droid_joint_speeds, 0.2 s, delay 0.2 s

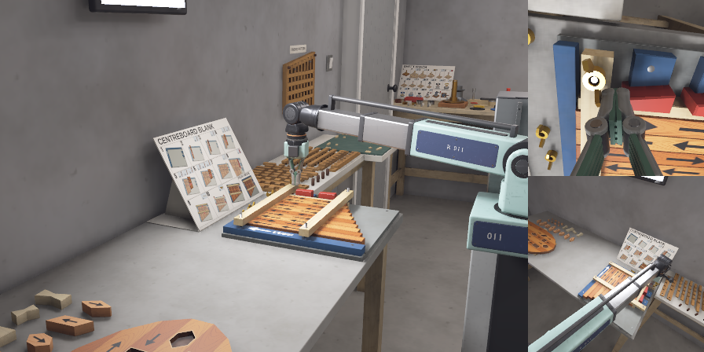R joints 106 93 136 136 0 -93 66, -149 -703 941, -1 0 -100, -14 99 0, 0. Torso joints 634. Base. Camera 1554 -31 1440, -88 -41 -26, -42 91 0

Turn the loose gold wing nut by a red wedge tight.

[0.08, 0.00, 0.033, 0.033, 0.00, 0.00, -0.08, 1.00, 0.000, 0.000, 0.000, 0.00]
